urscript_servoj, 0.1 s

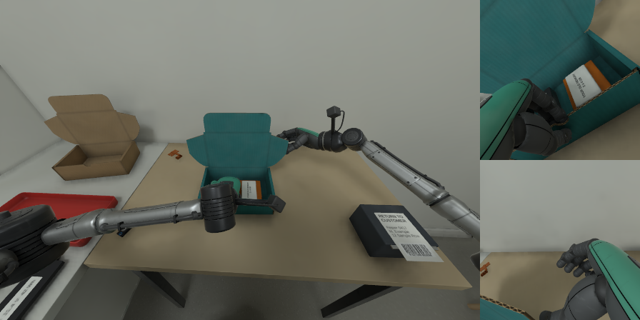R joints 60 48 -46 84 98 -40 31, 653 -144 126, 0 85 -53, 100 -1 -1, 66, tips 15 6 125, 21 87 126, 4 87 125, -13 87 122, -28 90 109. L joints 70 34 -78 127 21 -96 81, 455 19 53, 14 0 -99, -99 1 -14, 1, tips 15 -37 125, 21 -53 126, 4 -53 126, -13 -52 123, -28 -53 110. Torso joints 196. Base. Head 0 29. Camera 172 0 453, 77 0 -63, 0 -100 0
servoj([1.0483, 0.8337, -0.8025, 1.4575, 1.7107, -0.7052, 0.5353]) # right
rq_move(80) # right
set_thumb([0.015, 0.006, 0.125]) # right
set_index([0.021, 0.087, 0.126]) # right
set_middle([0.004, 0.087, 0.125]) # right
set_ring([-0.013, 0.087, 0.122]) # right
set_little([-0.028, 0.090, 0.109]) # right
servoj([1.2255, 0.5873, -1.3561, 2.2186, 0.3719, -1.6747, 1.4167]) # left
rq_move(253) # left
set_thumb([0.015, -0.037, 0.125]) # left
set_index([0.021, -0.053, 0.126]) # left
set_middle([0.004, -0.053, 0.126]) # left
set_ring([-0.013, -0.052, 0.123]) # left
set_little([-0.028, -0.053, 0.110]) # left
set_torso([0.196])
set_base([0.000, 0.000, 0.0000])
set_head([-0.0015, 0.5009])

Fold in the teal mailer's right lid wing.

servoj([1.0183, 0.8759, -0.7952, 1.5218, 1.7062, -0.6889, 0.5625]) # right
set_middle([0.004, 0.088, 0.125]) # right
servoj([1.2165, 0.5878, -1.3649, 2.2127, 0.3607, -1.6663, 1.4214]) # left
rq_move(255) # left
set_thumb([0.019, -0.070, 0.108]) # left
set_index([0.020, -0.037, 0.117]) # left
set_middle([0.005, -0.043, 0.120]) # left
set_ring([-0.012, -0.046, 0.120]) # left
set_little([-0.027, -0.051, 0.109]) # left
set_base([0.000, 0.000, 0.0001])
